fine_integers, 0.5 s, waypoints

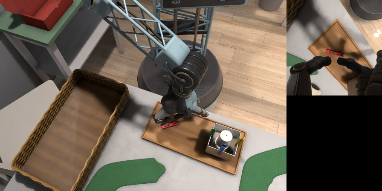R 634 -82 61, 10 -16 -98, -42 89 -19, 15, tips 0 -20 158, 30 124 157, 0 19 161, -30 125 157. Camera 1000 -106 889, -49 -9 -87, -3 100 -9
63432,-8181,6092,-6686,29974,-2766,1540,0,-2019,15800,3035,12419,15703,0,1851,16058,-3034,12460,15691

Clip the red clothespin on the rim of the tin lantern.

62987,-6864,5565,-17123,27060,-6498,1540,0,-2025,15808,3034,12372,15764,0,1789,16050,-3034,12467,15684
